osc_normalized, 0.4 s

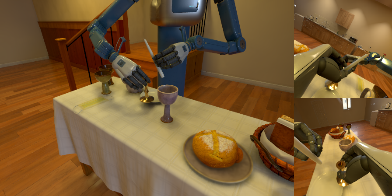R 522 -313 168, -24 62 -75, 94 35 -1, 29, tips 20 40 176, 30 94 179, 6 86 178, -17 84 173, -39 87 155. L 462 -236 273, -9 -91 -41, -97 17 -15, 10, tips 22 -50 176, 30 -81 178, 5 -81 177, -17 -79 172, -39 -79 155. Camera 1370 -365 492, -89 7 -46, 9 100 -3

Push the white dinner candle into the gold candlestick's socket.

[-0.312, 0.209, 0.023, 0.004, 0.003, -0.071, 0.80, 0.000, 0.000, 0.000, 0.000, 0.000, 0.000, 0.000, 0.000, 0.000, 0.000, 0.000, 0.000, 0.000, 0.000, 0.000, -0.163, 0.205, 0.313, -0.470, 0.160, 0.150, 1.00, -0.007, 0.001, 0.000, 0.000, 0.000, 0.000, 0.000, 0.000, 0.000, 0.000, 0.000, 0.000, 0.000, 0.000, 0.000]
